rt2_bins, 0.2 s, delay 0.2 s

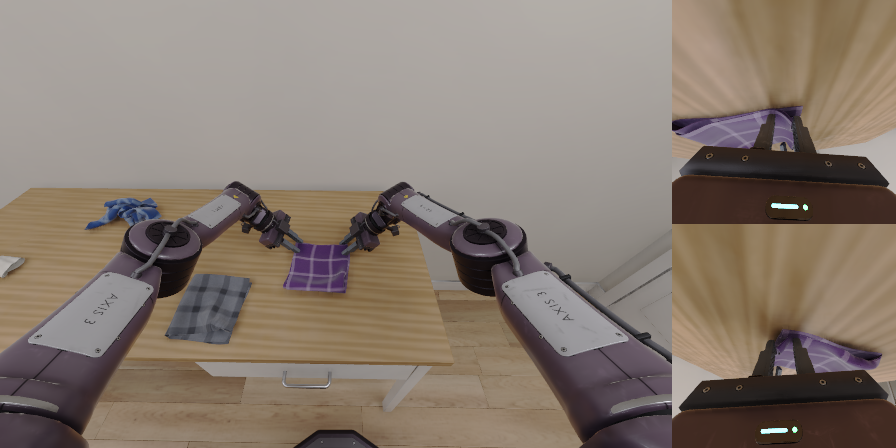R 660 -30 843, 1 60 -80, -96 -21 -17, 25. L 668 126 844, 1 -61 -79, 96 -22 18, 25. Base. Head 0 45. Camera 140 1 1478, 70 0 -71, 0 -100 0

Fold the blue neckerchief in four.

0 131 126 130 128 119 128 198 132 130 130 128 120 128 198 128 128 128 128 128
